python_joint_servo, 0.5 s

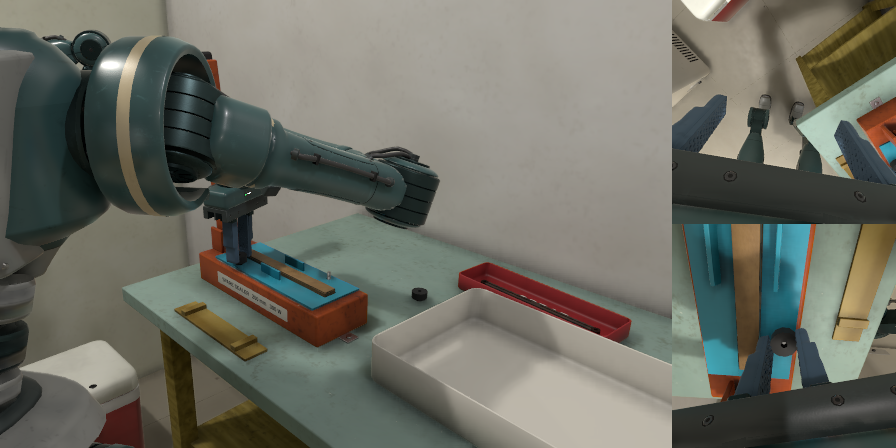R joints 55 51 -63 126 -108 101 -1, 353 -192 81, -1 0 -100, -93 36 1, 24. L joints 87 26 -77 93 88 -102 66, 473 87 192, 0 0 -100, 0 -100 0, 110. Torso joints 393. Base. Camera -517 -463 462, 93 11 -34, 12 -99 0
right.servo_j([0.963, 0.892, -1.096, 2.200, -1.877, 1.767, -0.012])
right.gripper.move(0.024)
left.servo_j([1.516, 0.455, -1.337, 1.623, 1.532, -1.783, 1.159])
left.gripper.move(0.110)
torso.move(0.393)
base.move(0.000, 0.000, 0.000)

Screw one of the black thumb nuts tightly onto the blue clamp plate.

right.servo_j([0.964, 0.894, -1.095, 2.205, -1.883, 1.766, -0.009])
right.gripper.move(0.034)
